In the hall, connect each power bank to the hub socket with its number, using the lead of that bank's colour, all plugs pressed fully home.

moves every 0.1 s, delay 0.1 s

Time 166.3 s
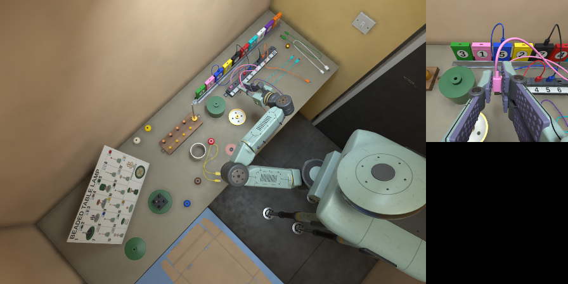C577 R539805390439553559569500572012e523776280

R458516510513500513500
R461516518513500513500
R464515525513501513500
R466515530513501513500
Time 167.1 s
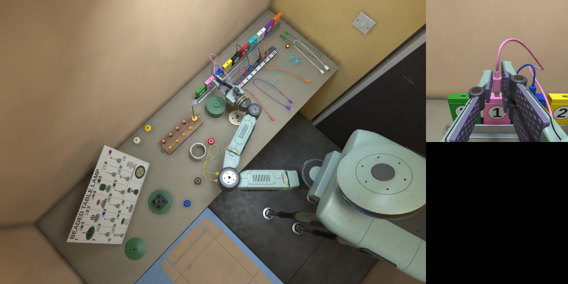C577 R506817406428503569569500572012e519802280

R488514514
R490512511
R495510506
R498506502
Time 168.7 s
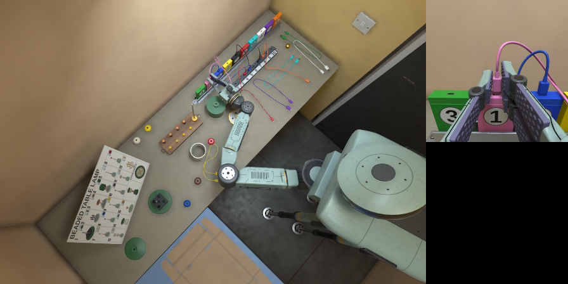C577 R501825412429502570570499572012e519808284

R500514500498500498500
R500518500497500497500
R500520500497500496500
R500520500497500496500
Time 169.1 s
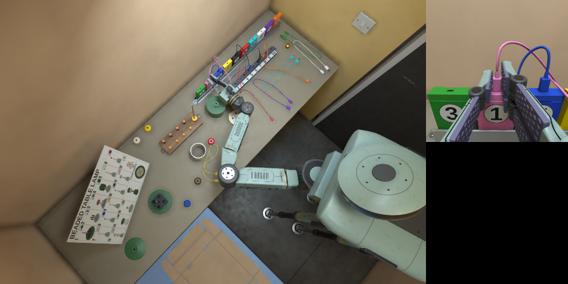C577 R501827412428502570570499572012e519809284

R500521500
hold
R500521500495500495500
hold
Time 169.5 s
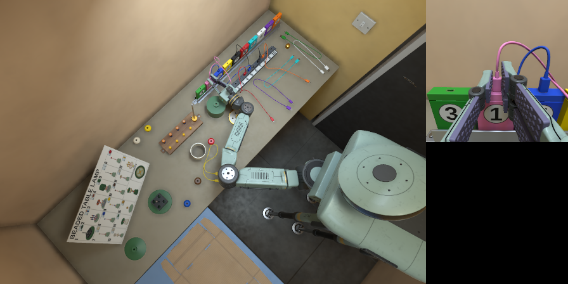C577 R501827412428501570570499572012e519810284

hold
R500510500497500497500
R500500500498500498500e500491501
R500498500
R500498500500500499500
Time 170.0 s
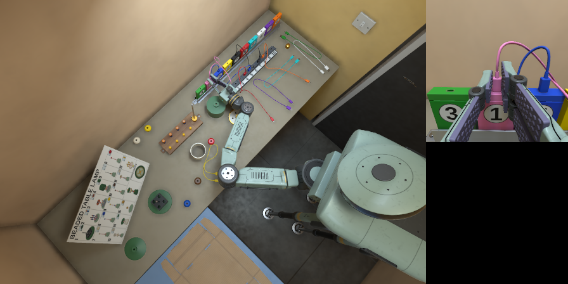C577 R500827412428504570570499572012e519807284

hold
hold
R500498500500500500512
hold
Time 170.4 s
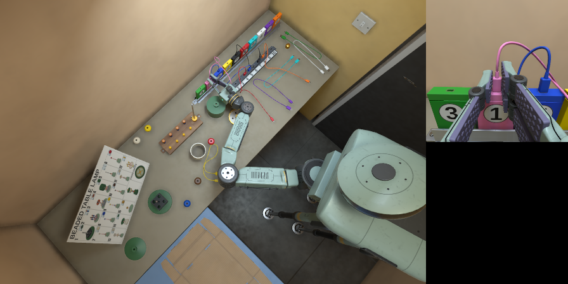C577 R500827412428504570570499572012e519807284

hold
hold
R502501498
R510498490
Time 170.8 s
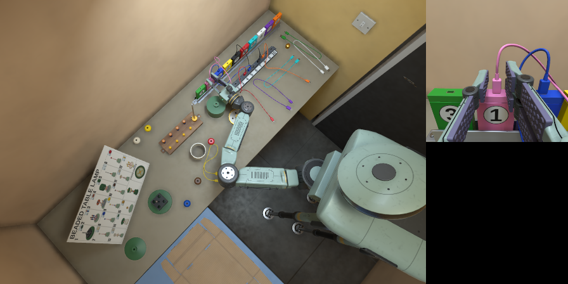C577 R501826412428504570570498572024e519807284

R519495482499500499500
R524491477494500495500
R526490474489500489500
R528491474486500487500
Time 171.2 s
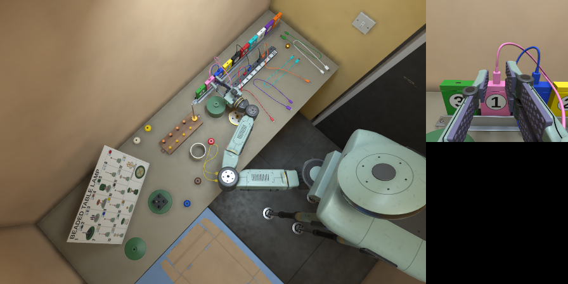C577 R509823403429512569570499572024e519800277

R529493474486500486500
R531496475486500486500
R534498477485500486500
R536501478485500486500e505474501
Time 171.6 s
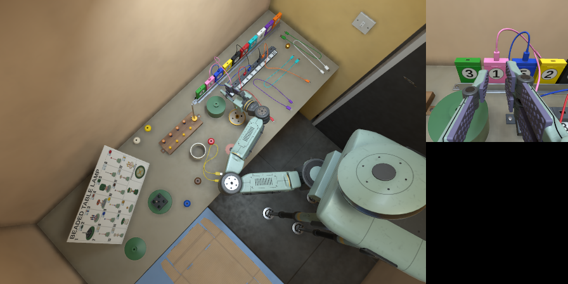C577 R522821392434540564570499572024e520788273

R537505480485500486500
R537508482485500486500
R538510484485500485500
R538512485485501485500
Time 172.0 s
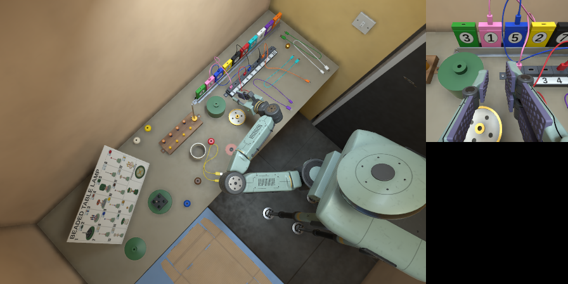C577 R536822384444562555570501571024e521782275

R538512485486501485500
R538512486486500485500
R538513487485500486500e500496522
R539514487485501485500
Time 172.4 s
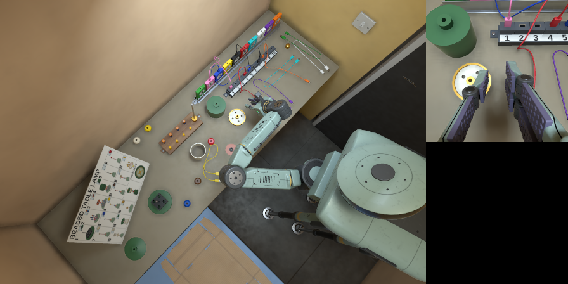C577 R554828377462585537571501571024e522780284

R538514487486501485500
R538514487486500486500
R538513487486500486500
R537513487485501485500e501508522
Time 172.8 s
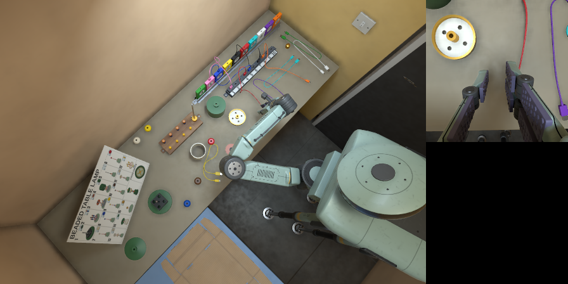C577 R571834371481597518571501570024e522784295

R535512487486501486500
R530510489489500488500
R521507493493500492500
R511504496496500496500
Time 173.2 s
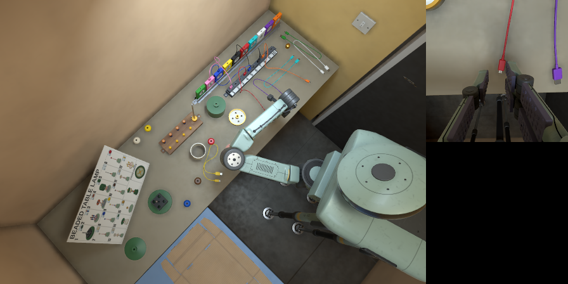C577 R585839366500600500572500569024e522788302

hold
hold
hold
R496509505500504500500
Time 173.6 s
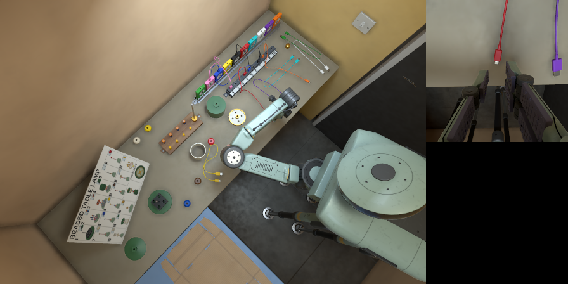C577 R587839365502600498572500569024e522788303

R492518511500509500500
R491521513500510500500e499512504
R491521511500509500500e499510502
R495520507500506500500
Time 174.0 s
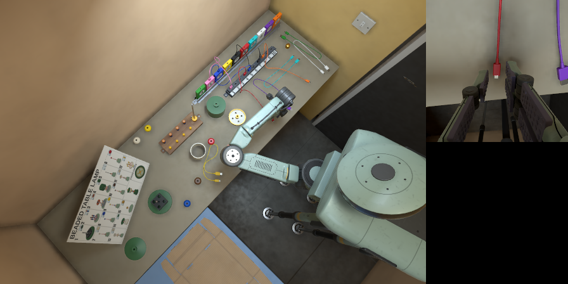C577 R583848370502600497581500559024e522793304

R499520502
R500515500501500500500
R500508500
R500504500
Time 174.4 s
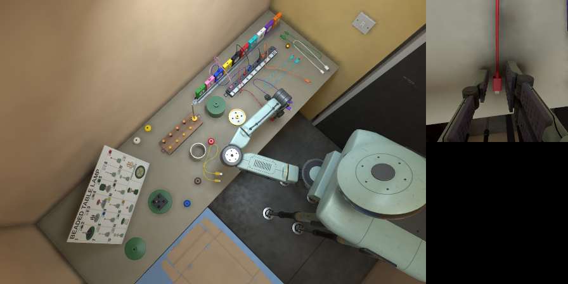C577 R583854370502600497582500558024e522797305

R500503500
hold
hold
R500503500499500500476
hold
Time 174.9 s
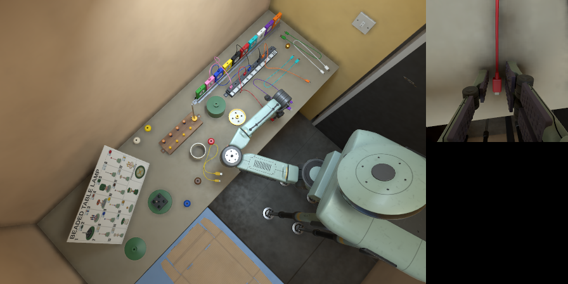C577 R583855371502600498582499558024e521797304

hold
hold
hold
hold
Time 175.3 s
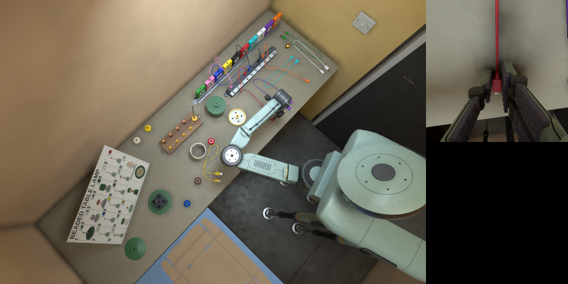C577 R583855371503600498582499557012e522798305

hold
hold
hold
hold
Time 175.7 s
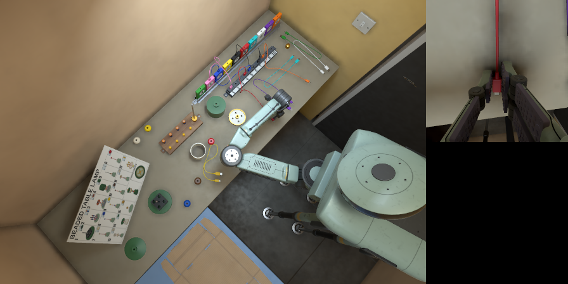C577 R583855371503600498582499557012e522798305

R498493499
R498483499
R500473500e502484501
R500466501501500501500e503479501
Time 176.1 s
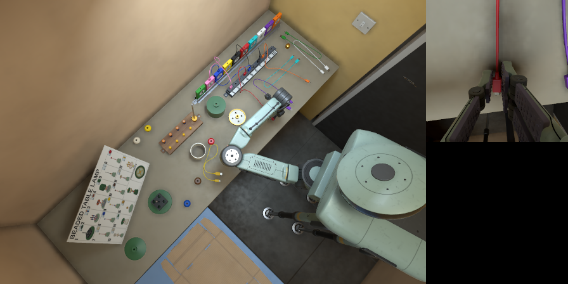C577 R583848370502600497582500558012e522794304

R499463511506499506500e505474505
R498464521510498511500e508469511
R498464526512498513500e511467514
R497465528513498513500e512469513
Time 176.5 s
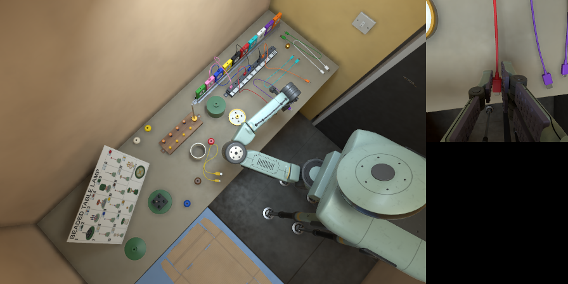C577 R582832378488599510580503560012e525781308

R496468530514498513500e512473512
R496471532514498513500e514475514
R496473536514498513500e515476515
R496476538514498513500e516479517
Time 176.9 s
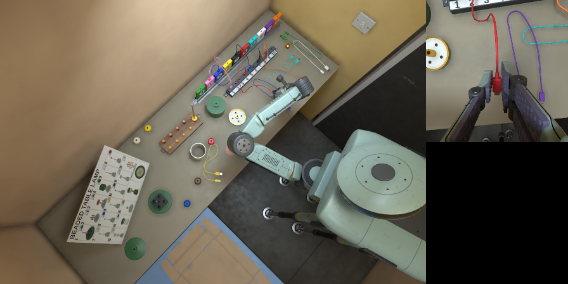C577 R580818392469591529577506563012e532769315

R495479539514499512500e513492520
R495481541515499513500e511502524
R495483542515498513500
R495485542515499513500
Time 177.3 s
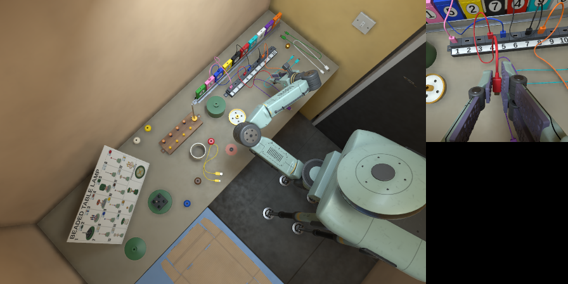C577 R578810410452575545574507567012e538767325

R494486542515499512500e511507523
R494489542515499512500e510512524
R492499541514499512500
R490506539514499513500
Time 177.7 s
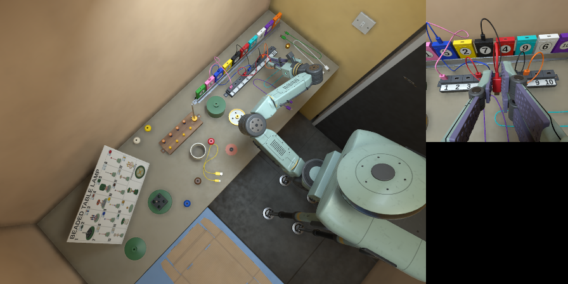C577 R576805429439554558572505570012e544769335

R484513535515500513500
R477519532515500512500
R472519530515500512500
R471516530514500512500
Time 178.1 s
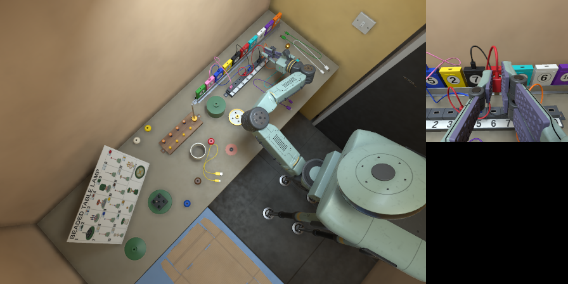C577 R567811444431528567570503571012e546775341

R470514529514500512500
R470514528514501511500e503520511
R476514521508501507500e502514507
R482515515
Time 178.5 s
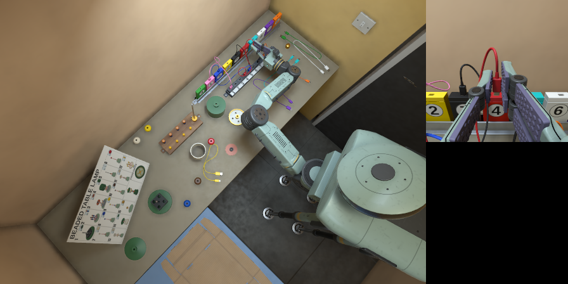C577 R555816455428504570570500572012e547782345

R486515513
R486515512
R489513509
R493510505
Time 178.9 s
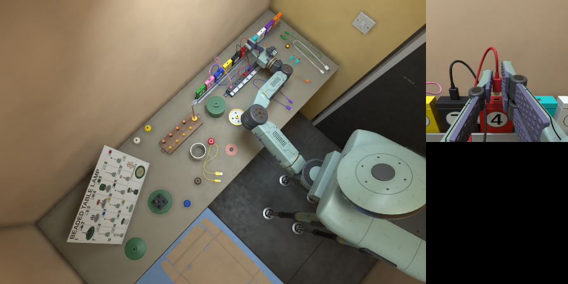C577 R549822461429504570570500572012e547787347

R497506502
hold
hold
R500501500
R501502500501500500500
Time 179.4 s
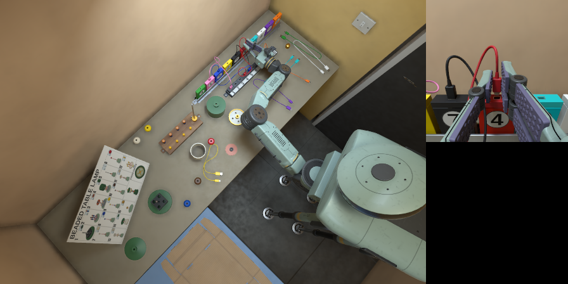C577 R548823461429505570570501571012e547788347

R501504500
R501506500
R499505500
R499504500
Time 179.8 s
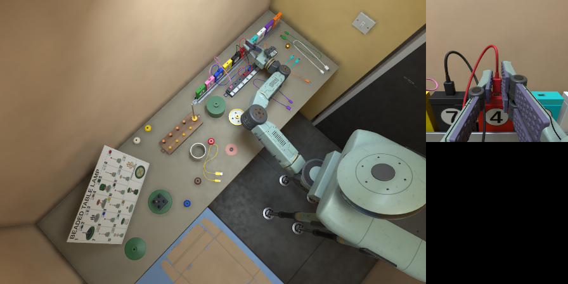C577 R549825461429503570570500571012e547789347

R499507499499500499500
R500511500499499498500
R500514500498499498500
R500517500497500497500
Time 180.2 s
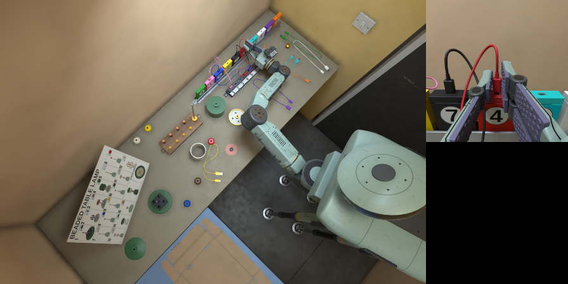C577 R549826461428503569569499572012e548791348

R500520500
R500521500496500497500
hold
R500521500
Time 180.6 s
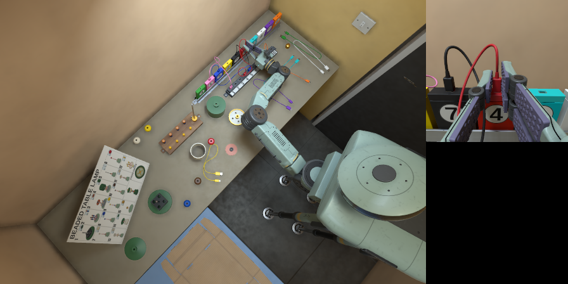C577 R549827461428502569569499572012e548792348

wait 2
R500511500497501497500e500495499
R500502500498501499500e500493499
R500500500498500499500
R500499500
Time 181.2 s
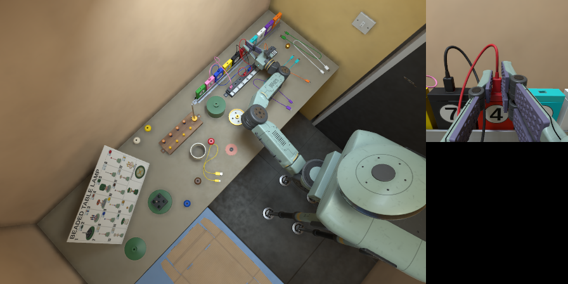C577 R549827461428503570570499572012e548790348

hold
hold
R501500500500500500512
hold
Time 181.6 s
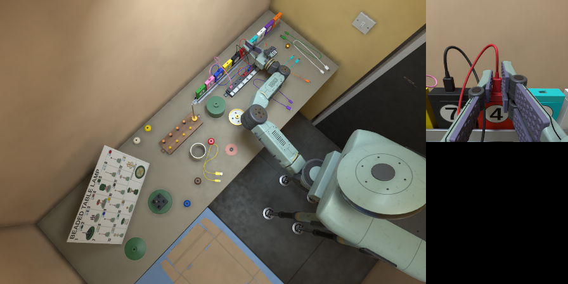C577 R549826461428504570570499572012e548790348

hold
hold
hold
hold
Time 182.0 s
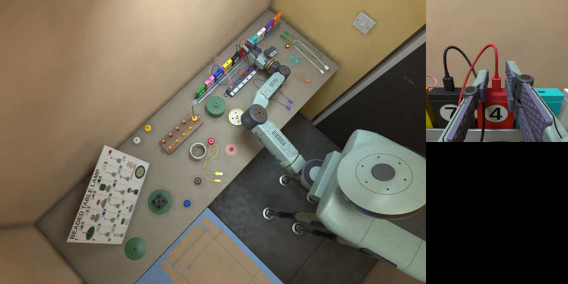C577 R549826461428504570570499572024e548790348

R505498494
R514495486
R524492477499500497503
R532489469496500492500
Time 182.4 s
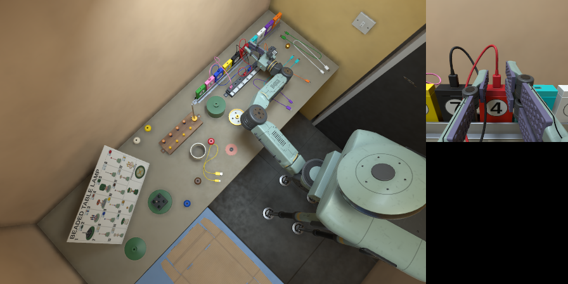C577 R555825456429506570570499571024e547788346

R533487463495499488500e494483489
R530487458494499487500e492483486
R520491455494499487500e487488481
R508497451494498486500e480493473
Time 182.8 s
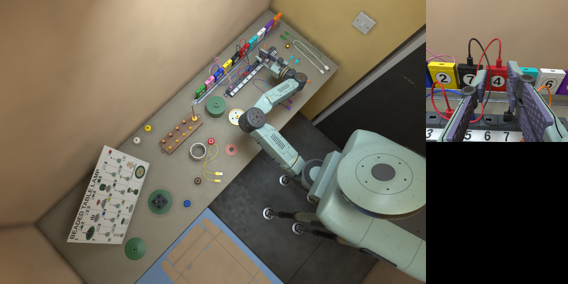C577 R567819438431525568569492572027e542781339

R496501448494498486500
R488504449494498487500
R483506450494497487500
R480507451494497487500
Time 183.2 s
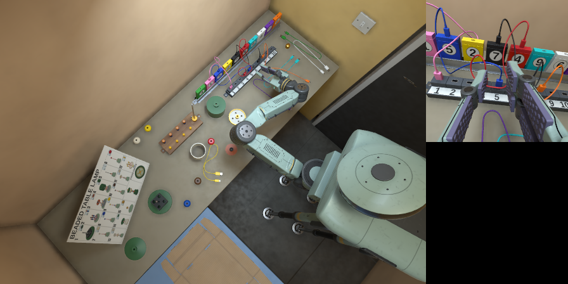C577 R563821415437544564565485575027e531781322

R478508450493497487500
R478508451493497487500e480509444
R478509451493497487500e484509441
R477509451493497487500
